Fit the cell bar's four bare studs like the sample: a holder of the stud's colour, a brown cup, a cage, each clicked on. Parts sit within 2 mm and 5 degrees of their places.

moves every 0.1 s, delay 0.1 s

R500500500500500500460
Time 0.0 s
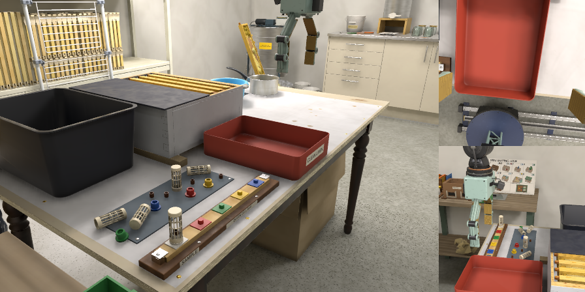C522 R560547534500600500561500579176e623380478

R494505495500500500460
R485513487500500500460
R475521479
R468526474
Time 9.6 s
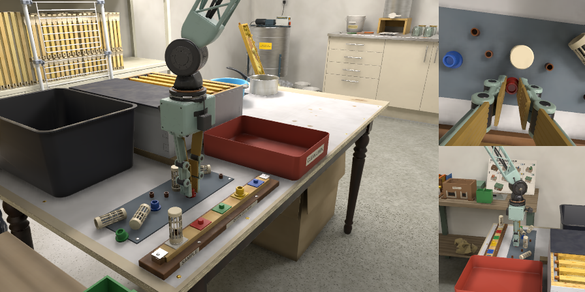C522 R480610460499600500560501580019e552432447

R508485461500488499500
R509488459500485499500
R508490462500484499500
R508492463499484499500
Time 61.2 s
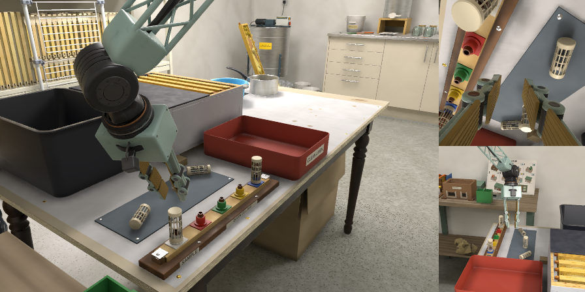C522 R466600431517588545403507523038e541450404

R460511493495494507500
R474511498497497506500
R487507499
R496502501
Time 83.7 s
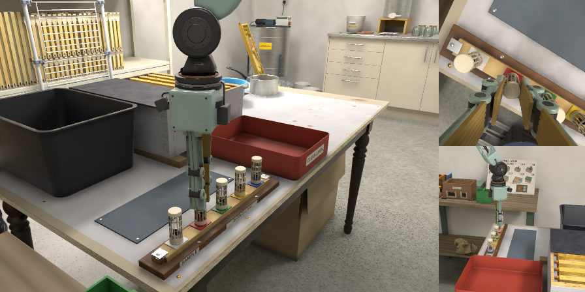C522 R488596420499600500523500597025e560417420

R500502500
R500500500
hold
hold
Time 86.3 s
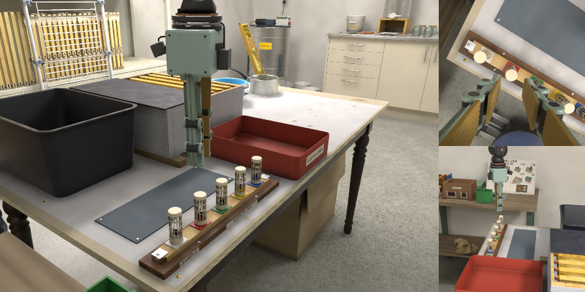C522 R489569421499600501523499597037e573402420

done
